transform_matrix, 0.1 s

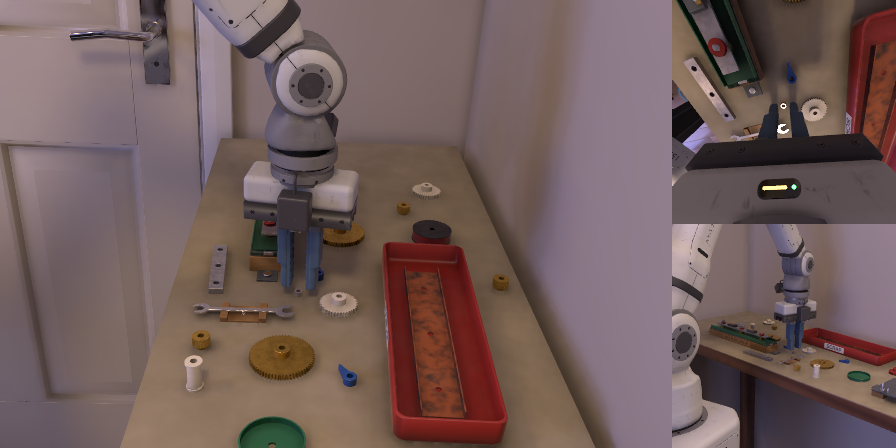R 527 -36 27, 0 0 -100, 91 -42 0, 16. Base. Camera 367 -687 444, 26 85 -47, 96 -27 5
matrix: 0.417 0.909 0.002 0.527 0.909 -0.417 0.001 -0.036 0.002 0.001 -1.000 0.027; gripper: 0.016
base: 0.000 0.000 0.000

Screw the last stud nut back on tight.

matrix: 0.414 0.910 0.001 0.527 0.910 -0.414 0.001 -0.036 0.002 0.000 -1.000 0.018
